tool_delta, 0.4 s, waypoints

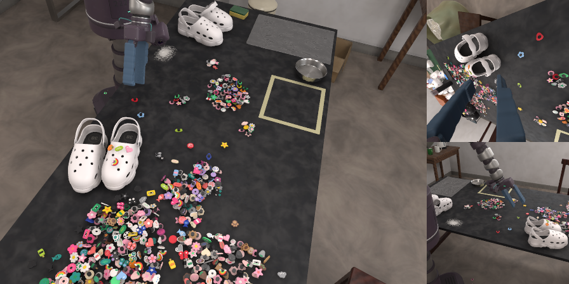R -197 781 900, -5 86 -50, 29 49 82, 62. Camera 1733, 7 77 63, 100 -9 0

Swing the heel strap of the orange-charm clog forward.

R503497508502500497493
